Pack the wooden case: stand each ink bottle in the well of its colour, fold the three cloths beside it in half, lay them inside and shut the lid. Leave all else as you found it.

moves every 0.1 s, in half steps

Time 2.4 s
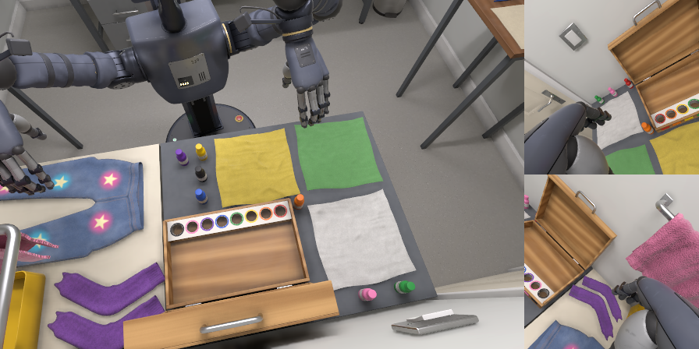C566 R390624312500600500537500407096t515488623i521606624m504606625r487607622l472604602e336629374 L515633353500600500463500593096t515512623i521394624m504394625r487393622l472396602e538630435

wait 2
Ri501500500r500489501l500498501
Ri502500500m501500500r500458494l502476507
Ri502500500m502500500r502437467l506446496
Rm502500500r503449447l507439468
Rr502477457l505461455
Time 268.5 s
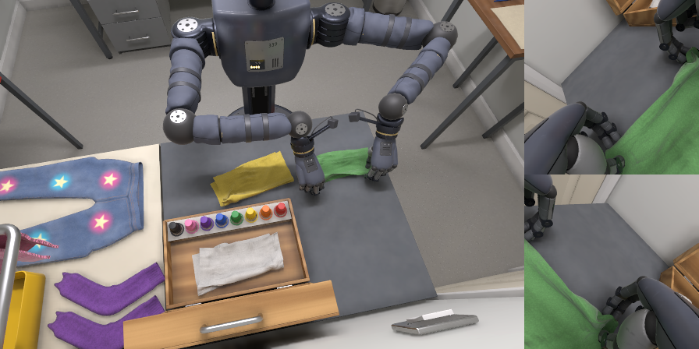C566 R534713337500600500540500408017t514530625i524563625m506561626r490540566l479539559e443660355 L581713348500600500504500600016t514470625i523437625m507441625r490460566l479461559e632661436

R500502502t501506500i500495500m500494500 L500502504t501494500i500505500m500505500
R500502504t500506500i500495500m500494500 Lt501494499i500505500m500505500
Rt500506500i500495500m500494500 L500502502t501493500i500505500m500506500
Rt501507499i500495500m500494499 L500502502t500493499i500505500m499506499
Rt501508499i500495500m500493499 Li500505500m499507500
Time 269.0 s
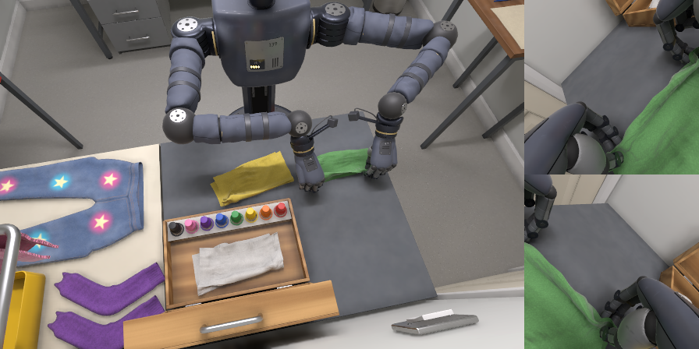C566 R534712337500600500540500408004t514536625i524556626m507553626r490540566l479539559e443659355 L581712349500600500504500600004t515464625i524444626m507446626r490460566l479461560e632661437

Rt500508499i500494500 Lt500492499i500506500m500507499
Rt500503499i500494499m499498499 Li500507499m500505498
Ri500493498m499498498 Lt500496499i500508498m500502498
Rt501514496i498494498m499492496r500500499l500500499 Lt501489496i498507497m499508496
Rt502523493i497492497m499488495r500500497l500500497 Lt502481493i496510496m498512494r500500497l500500497
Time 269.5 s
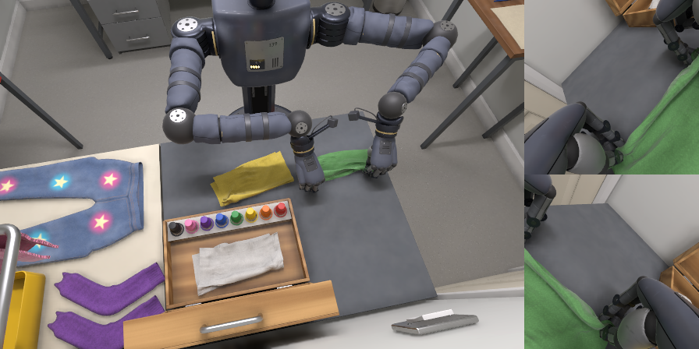C566 R534712337500600500540500408001t514535625i525551626m507552626r490540566l479539559e443659355 L581712349500600500504500600000t515463625i525449626m507448627r490460566l479461559e632661437

Rt503529489i496490495m498485493 Lt503474490i496512495m498515493
Rr500500497l501501497 Lr500500497
R500502500i496488495r500500497l501501498 Lr500500497l501499498
Rr500500497l501501498 Ll501499498
Rr500500497l500500498 Lt504474489m500514492r500500497l501499498
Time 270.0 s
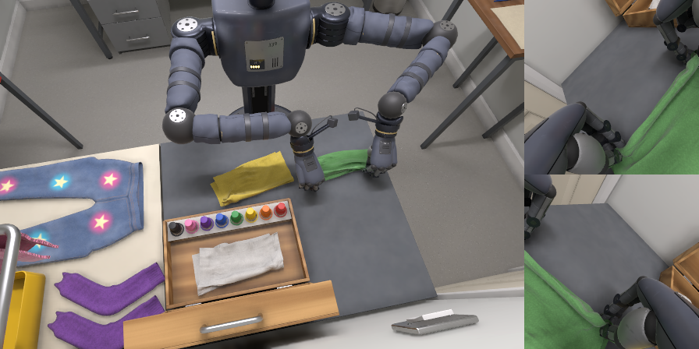C566 R534712337500600500540500408000t515537626i523552626m509552627r490540561l479540555e443659355 L581712349500600500504500600000t514462625i526451625m504449627r490460561l479460555e632661437

R500500500t503529488m496484491r500500497l500500498 L502502500t504473489r500500497l500500498
Rl500500498 Ll500500498
R500498500r500501498l500501498 L500500498i495511495r499499497l500500498
R500496500 L500498498l500499498
R500494500m501485492r500501498l500501499 L500496498
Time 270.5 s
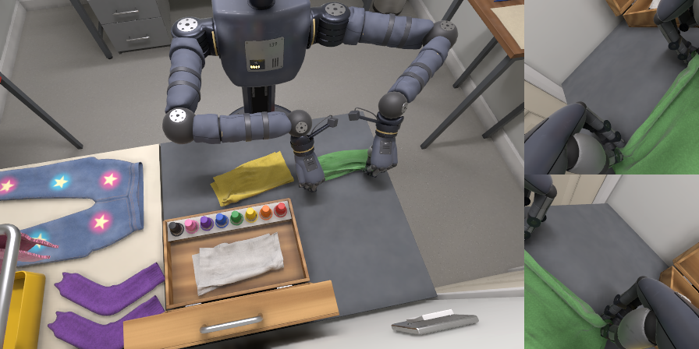C566 R534712337500600500540500408000t514537626i523552626m504551627r490540558l479541552e443659355 L581712349500600500504500600000t515462625i526451625m509450627r490459558l479460553e632661437

R500494500r499501499l500501499 L500494498r500499499l500499499
R500492500 L500492496r500498499
R500488500r499501499 L500490496
R500484500r500502499 L500486498
R498484500 L500484498
